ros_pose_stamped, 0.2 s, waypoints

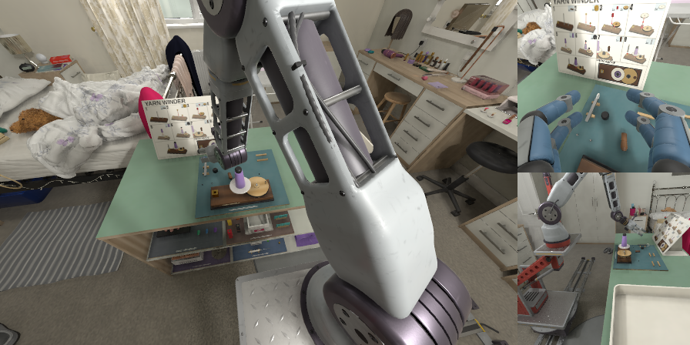R 824 270 962, 76 31 -57, 34 -94 -6, 66, tips 18 -41 146, 18 41 146, -18 41 147, -18 -41 146. Base. Head -10 49. Camera 248 176 1456, 65 -11 -75, -17 -98 0
pose: {position: {x: 0.8241, y: 0.2701, z: 0.9616}, orientation: {x: -0.874, y: -0.142, z: -0.452, w: 0.106}}
gripper: {position: 0.0656}
thumb: {thumb_x: 0.0184, thumb_y: -0.0409, thumb_z: 0.1462}
index: {index_x: 0.0184, index_y: 0.0407, index_z: 0.1464}
middle: {middle_x: -0.0184, middle_y: 0.0406, middle_z: 0.1466}
ring: {ring_x: -0.0184, ring_y: -0.0413, ring_z: 0.1462}
base: {forward: 0.0000, left: 0.0000, turn_left: 0.000}
head: {pan: -0.176, tilt: 0.855}

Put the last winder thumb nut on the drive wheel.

pose: {position: {x: 0.8510, y: 0.2865, z: 0.9335}, orientation: {x: -0.850, y: -0.259, z: -0.429, w: 0.162}}
gripper: {position: 0.0658}
thumb: {thumb_x: 0.0184, thumb_y: -0.0410, thumb_z: 0.1462}
middle: {middle_x: -0.0184, middle_y: 0.0408, middle_z: 0.1466}
ring: {ring_x: -0.0184, ring_y: -0.0415, ring_z: 0.1462}
head: {pan: -0.176, tilt: 0.857}
